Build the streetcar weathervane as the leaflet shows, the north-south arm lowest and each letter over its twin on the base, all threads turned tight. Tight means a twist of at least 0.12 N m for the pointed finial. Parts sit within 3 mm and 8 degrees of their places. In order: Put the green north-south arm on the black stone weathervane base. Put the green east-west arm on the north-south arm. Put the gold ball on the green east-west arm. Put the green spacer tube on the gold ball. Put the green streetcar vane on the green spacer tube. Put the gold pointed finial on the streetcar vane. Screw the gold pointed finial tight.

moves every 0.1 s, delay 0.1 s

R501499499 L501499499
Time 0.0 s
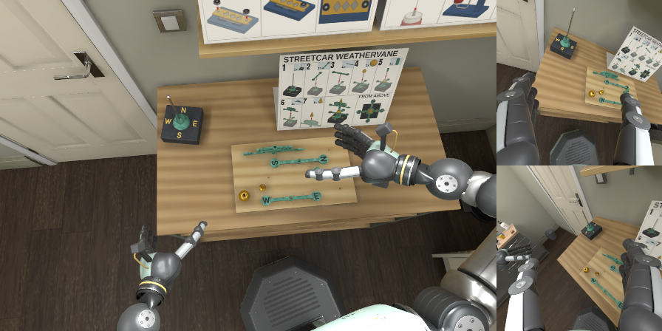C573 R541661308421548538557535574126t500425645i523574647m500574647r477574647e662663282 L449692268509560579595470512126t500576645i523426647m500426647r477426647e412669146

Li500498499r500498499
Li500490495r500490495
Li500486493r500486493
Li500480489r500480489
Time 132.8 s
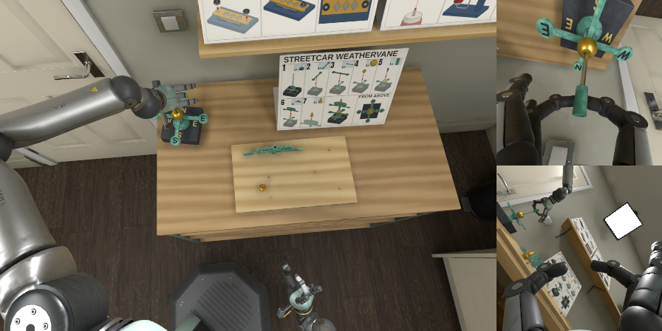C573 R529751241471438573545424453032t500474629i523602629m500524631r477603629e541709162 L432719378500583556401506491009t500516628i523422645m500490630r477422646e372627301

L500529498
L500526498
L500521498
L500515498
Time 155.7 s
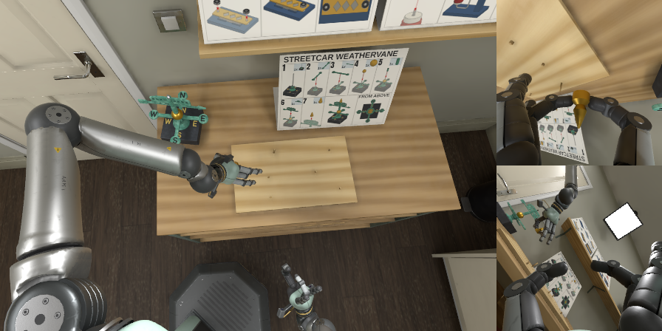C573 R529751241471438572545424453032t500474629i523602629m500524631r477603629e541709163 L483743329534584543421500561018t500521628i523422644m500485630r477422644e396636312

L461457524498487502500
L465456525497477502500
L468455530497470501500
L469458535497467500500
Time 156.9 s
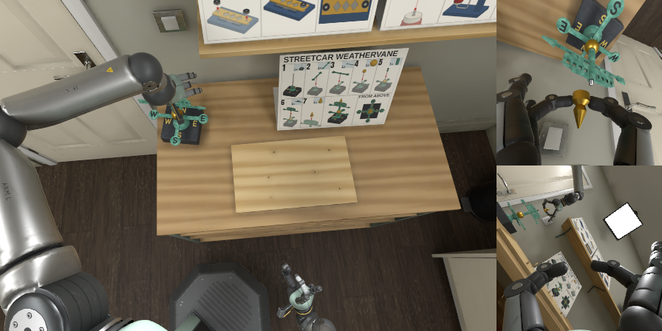C573 R529751241471438572545424453032t500474629i523602629m500524631r477603629e541709163 L436702374486586548407504465018t500521628i523422644m500485630r477422644e383621307

L492504499
L497501498
L500499499501499500500
hold
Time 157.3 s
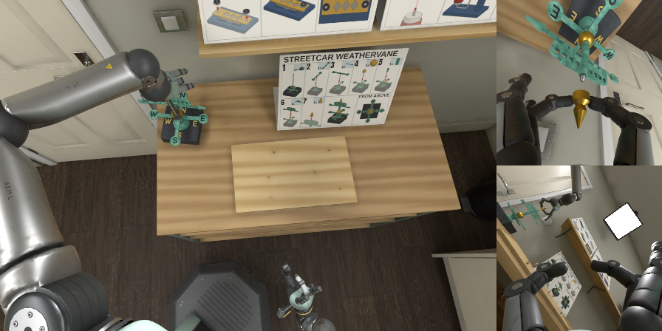C573 R529751241471438572545424453032t500474629i523602629m500524631r477603629e541709162 L432704376482586548409504458018t500521628i523422644m500485630r477422644e383621307

hold
hold
hold
L501498497
hold
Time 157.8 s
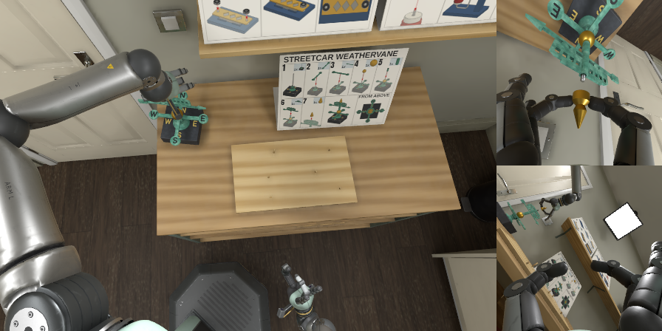C573 R529751241471438572545424453032t500474629i523602629m500524631r477603629e541709163 L432704376481586548410504457018t500521628i523422644m500485630r477422644e383621307

hold
L500498498
L500498498
hold
L500502499
L499507500499500500500
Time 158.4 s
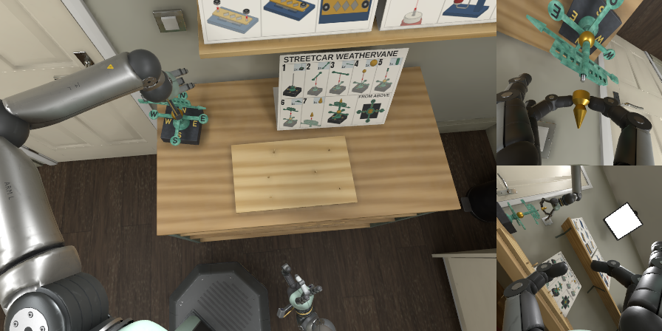C573 R529751241471438572545424453032t500474629i523602629m500524631r477603629e541709163 L432704376481586548410504457018t500521628i523422644m500485630r477422644e383621307

L498510500
L499509499
L499506498
L500502498
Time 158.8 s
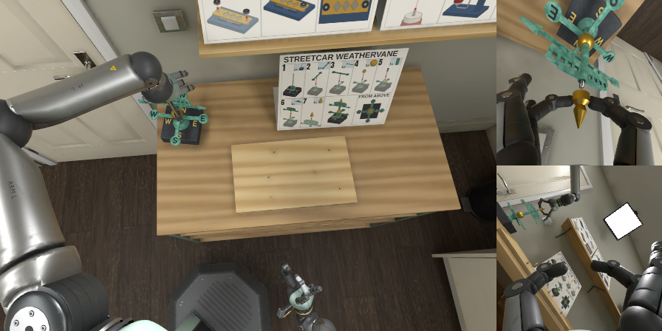C573 R529751241471438573545424453032t500474629i523602629m500524631r477603629e541709163 L431708377481586547410504457018t500521628i523422644m500485630r477422644e384623307

hold
hold
L500498499
hold
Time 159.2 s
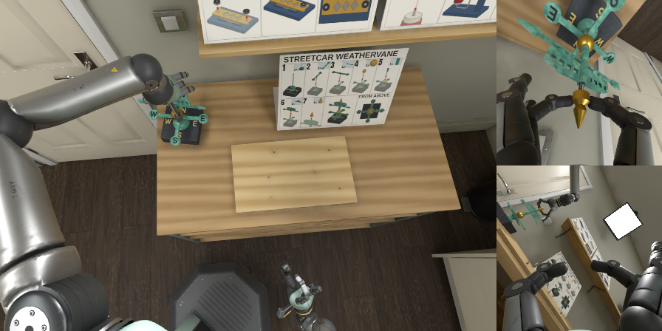C573 R529751241471438572545424453032t500474629i523602629m500524631r477603629e541709163 L431709376481586547410504457018t500521628i523422644m500485630r477422644e384623307

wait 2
L500499498
L500501498
L500503499
L501504499
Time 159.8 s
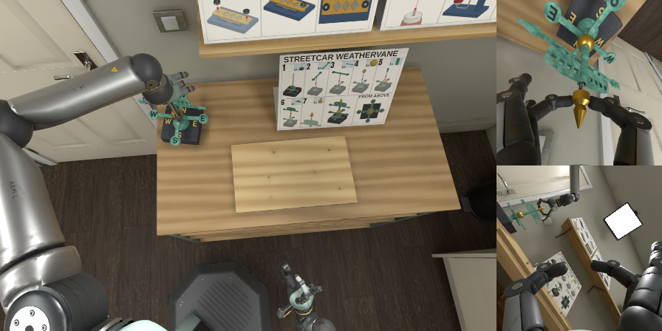C573 R529751241471438572545424453032t500474629i523602629m500524631r477603629e541709163 L431709377481586547410504457018t500521628i523422644m500485630r477422644e384623307

L501504498
L500503498
L500502498
L500503498
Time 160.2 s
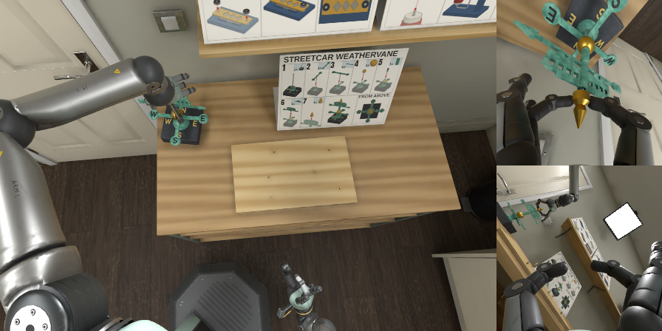C573 R529751241471438573545424453032t500474629i523602629m500524631r477603629e541709163 L432712377481586547410504457018t500521628i523422644m500485630r477422644e385624308

L500502498
L500498498
hold
hold
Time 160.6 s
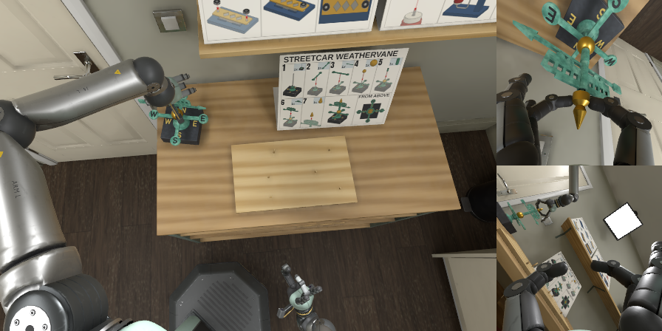C573 R529751241471438572545424453032t500474629i523602629m500524631r477603629e541709163 L432712377481586547410504457018t500521628i523422644m500485630r477422644e385624308

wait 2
L500498499t500493496i500501501m500512494
Lt500498499i500501500m500504498
Lt500501500i500500499m500500501
L500499498500499500500i500500499m500499500
L500499498498495499500t500501500i500499500
